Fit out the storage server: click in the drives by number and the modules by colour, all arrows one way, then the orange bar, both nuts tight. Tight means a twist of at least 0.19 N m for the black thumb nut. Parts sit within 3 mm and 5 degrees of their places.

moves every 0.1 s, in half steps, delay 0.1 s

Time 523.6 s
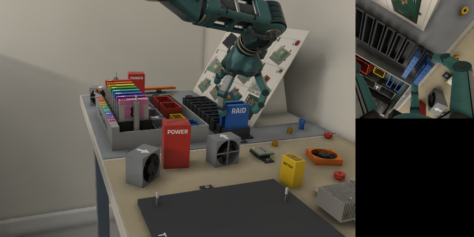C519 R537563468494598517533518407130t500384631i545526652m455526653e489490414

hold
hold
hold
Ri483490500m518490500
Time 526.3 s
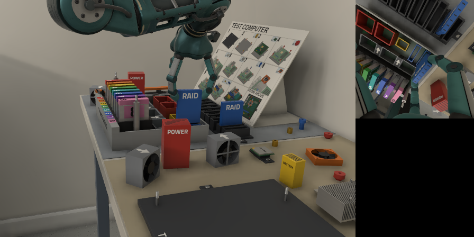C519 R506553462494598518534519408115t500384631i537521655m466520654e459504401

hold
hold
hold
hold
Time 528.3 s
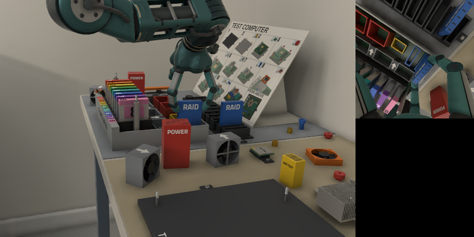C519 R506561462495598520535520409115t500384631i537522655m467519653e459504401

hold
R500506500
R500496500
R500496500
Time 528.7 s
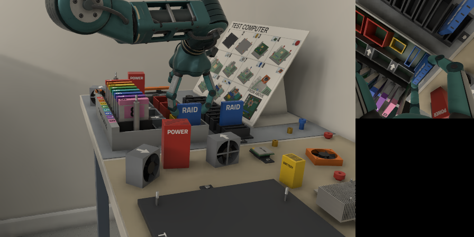C519 R506563462496598519535519408115t500384631i537521655m466520654e459504401

hold
hold
Ri511506500m485509500
R500500500500498500500i517510499m480512499
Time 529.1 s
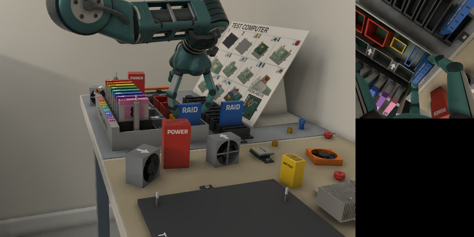C519 R506562462495598519535520409115t500384631i537521655m466520654e458504401

Ri520512498m479512499
Ri507504498m492505498
Ri496498499m503498499
Ri492495499m507496499
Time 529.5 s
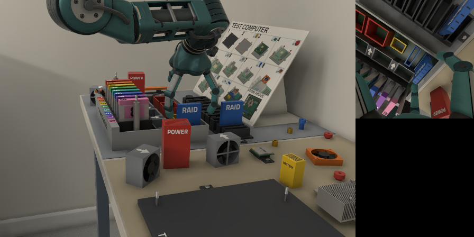C519 R506562462495598519536520409143t500384631i554531654m447531653e459504401

Ri494496499m506497499
Rm504498500
hold
hold
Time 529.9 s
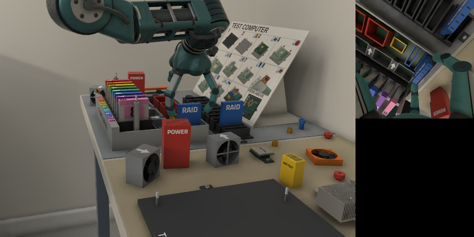C519 R506562462495598519536520409131t500384631i546526652m454526652e459504401

R500468500
R506440501
R530438514498502501500
R558452527
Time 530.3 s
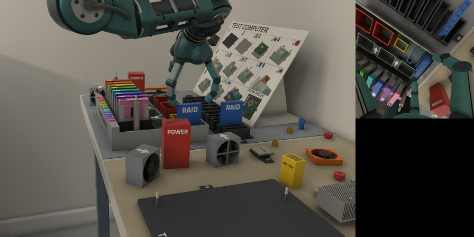C519 R507554463495598519536520409130t500384631i546526652m455526653e459504401

R584474538497502502500
R598494544496502500500
R598506544497502499500
R584514538498502501500
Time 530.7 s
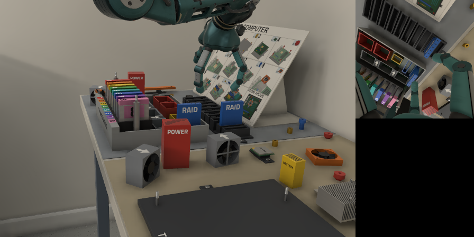C519 R525550471494598517534518408130t500384631i546526652m455526653e475498410

R551534524
R519556507499502498500
R500560500
R497548499
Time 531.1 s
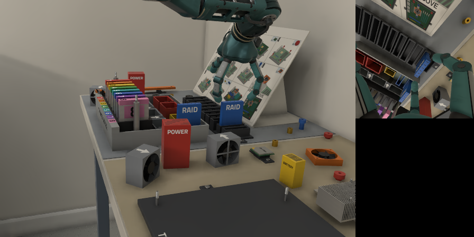C519 R535558475494599516533517407130t500384631i546526652m455526653e488490417

R497528499
hold
hold
hold
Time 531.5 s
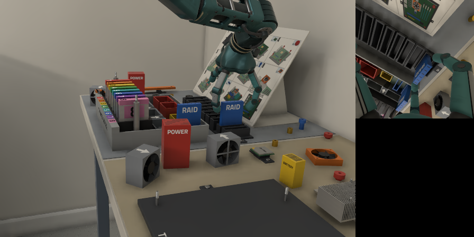C519 R534563475494599516533517407130t500384631i546526652m455526653e489489418

hold
Ri483490500m518490500
hold
Ri485491500
Ri484491498m514492498
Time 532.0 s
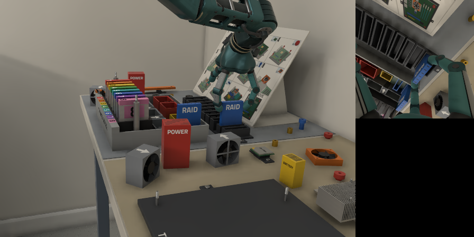C519 R534563475495599516533517407116t500384631i537521653m464521654e489489418

Ri482489497m517490496
hold
hold
R500502500
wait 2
R500476500
R500448500
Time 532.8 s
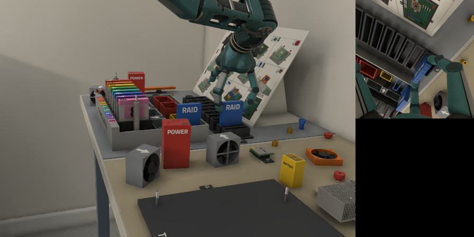C519 R534563475495599516533517407115t500384631i536521655m465520654e489489418

R500432500
R492432498
R461448494
R424472490
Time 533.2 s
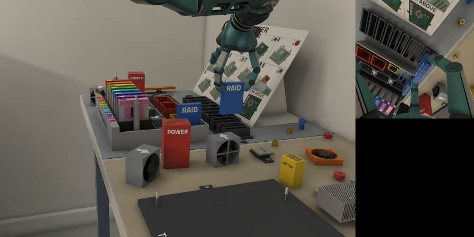C519 R533549475495599516533517407115t500384631i536521655m465520654e486492416

R401490488
R397498488
R401506488
R414514489
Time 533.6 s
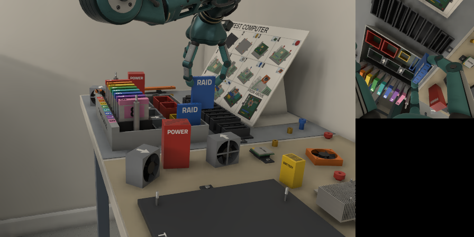C519 R512547472495599516533517407115t500384631i536521655m465520654e470500410

R448528493
R482536498
R500524500
R503508501
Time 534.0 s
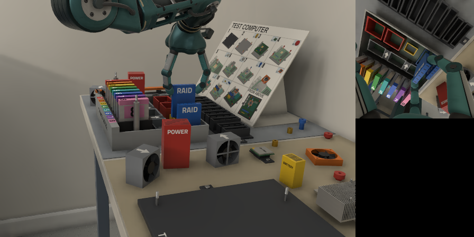C519 R502553471495599516533517407115t500384631i536521655m465520654e460503404

R501500502502500499500
hold
hold
hold
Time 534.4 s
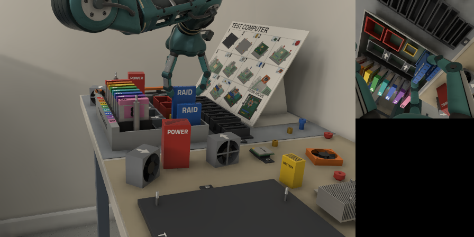C519 R503553471495599516533517407115t500384631i536521655m465520654e460503404

hold
R502502499503500501500
R502506499504500500500
R499510498
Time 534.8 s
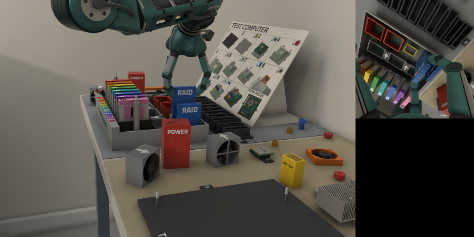C519 R503553471495598518533519407115t500384631i536521655m465520654e460503404

R499512498
R500514500
R500512500
R500506500
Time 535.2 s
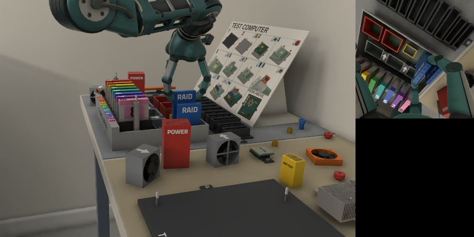C519 R503556471495598518533519408115t500384631i536521655m465520654e460504404

R500502500
hold
hold
R500508500
R500520500
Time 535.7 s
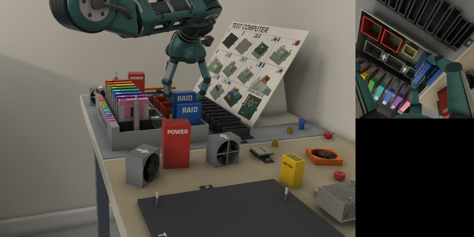C519 R503557471495598518533519408115t500384631i536521655m465520654e460504404

R500526500
R499530498
R500528500
R499534498
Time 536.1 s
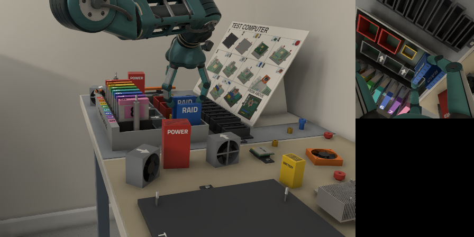C519 R503560471495598519533519408115t500384631i536521655m465520654e460503404

R499532498
R498518501
R499508498
R499498498
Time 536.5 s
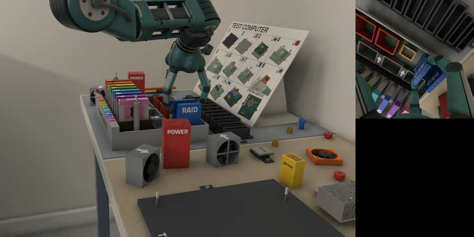C519 R503563471496598518533519407115t500384631i535520654m465520654e460503404

R500498500
hold
hold
Ri514508500m487508500
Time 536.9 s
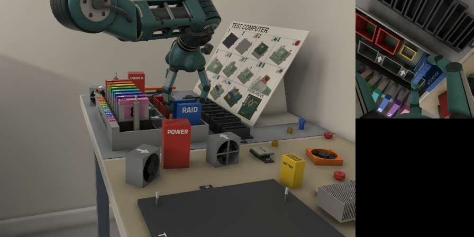C519 R503562471495598518533519407115t500384631i535520655m464521654e460504404

Ri520512499m480512499
Ri521512498m479512498
Ri508505498m492505498
Ri496497499m504498499
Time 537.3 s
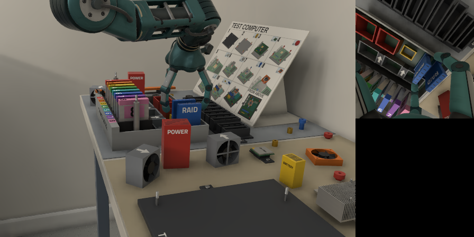C519 R503562471495598518533519408140t500384631i552530654m448530654e460504404

Ri491495499m508495500
Rm507496500
hold
Ri498499500
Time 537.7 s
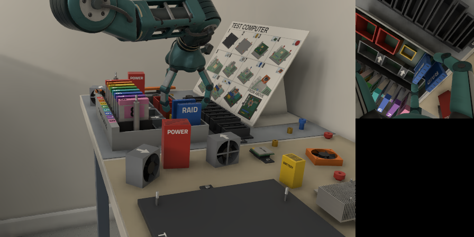C519 R503562471495598518533519408133t500384631i547527653m453527653e460503404

hold
hold
R502470496
R508442487
R532446460498500497500
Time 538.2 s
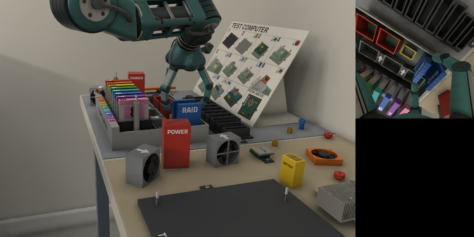C519 R503560471495598518533519408130t500384631i545526653m454526653e460504404

R552464433497498495500
R564482418494496494500
R570494414494496494500
R570500414494496494500
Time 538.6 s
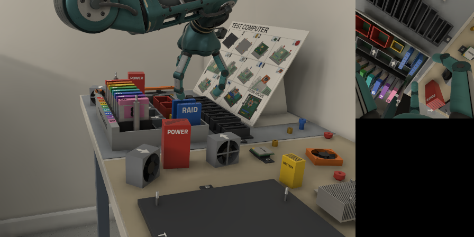C519 R513551458498599516535516408130t500384631i545526653m454526653e462503402

R569502412493496493500
R568500413491496494500
R568500413492496495500
R569500415494496494500
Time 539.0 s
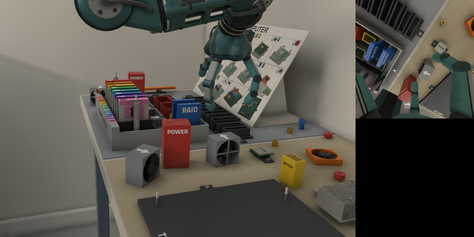C519 R528551439502599512538511408130t500384631i545526653m454526653e470502399

R570500414493496493500
R569500415491496494500
R569502415492498495500
R563516421494498494500
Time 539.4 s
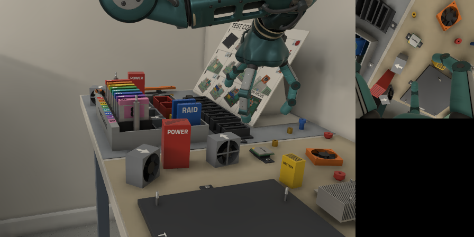C519 R543551420506599508542505409130t500384631i545526653m454526653e481498395

R554530432494496494500
R534540457
R514542481
R502528496
